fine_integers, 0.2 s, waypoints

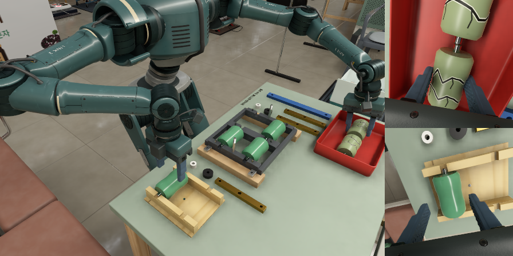R 320 -318 89, 0 1 -100, 100 1 0, 64. L 637 260 33, 18 0 -98, -98 -1 -18, 51. Base. Camera 672 -632 600, -52 59 -62, 75 66 -1
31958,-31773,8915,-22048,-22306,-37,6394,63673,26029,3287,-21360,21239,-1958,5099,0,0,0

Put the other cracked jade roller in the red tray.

31991,-31811,8615,-22047,-22305,-34,6394,63654,26030,3297,-21385,21265,-2005,4394,-15,-1,0
